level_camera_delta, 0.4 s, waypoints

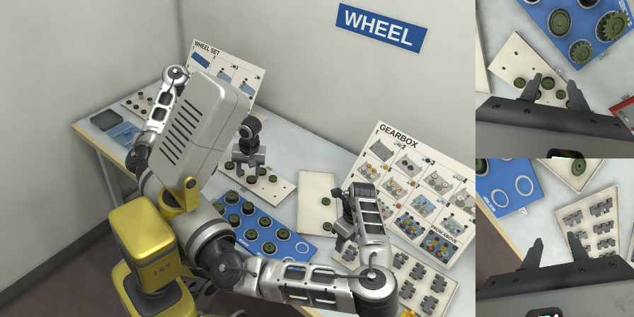R 315 924 635, 0 100 0, 78 0 63, 48. L 40 951 939, 0 100 0, -99 0 14, 51. Base. Camera 1045, 0 68 73, 100 0 0

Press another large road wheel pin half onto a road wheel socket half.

R500500500 L514521544500500500500 B500500500
